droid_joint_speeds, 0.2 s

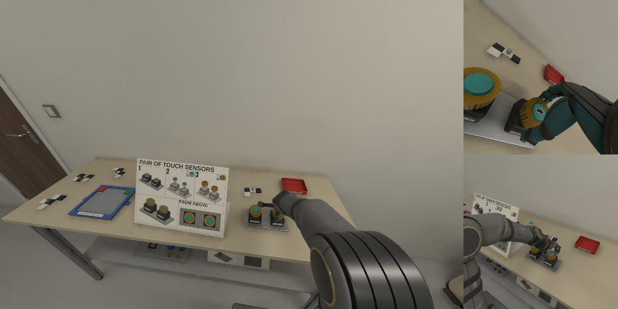R joints -43 9 -37 125 -37 18 60, 481 23 74, 0 1 -100, 94 -34 0, 63, tips 12 1 104, 18 77 106, 4 77 105. Torso joints 518. Base. Camera 27 171 660, 83 11 -55, 13 -99 0

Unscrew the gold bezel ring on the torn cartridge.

[-0.43, 0.59, -0.13, -0.61, 0.29, 1.32, 1.65, 0.21, 0.000, 0.000, 0.000, 0.000, 0.000, 0.000, 0.000, 0.000, 0.000, 0.000, 0.000, 0.000, 0.00]
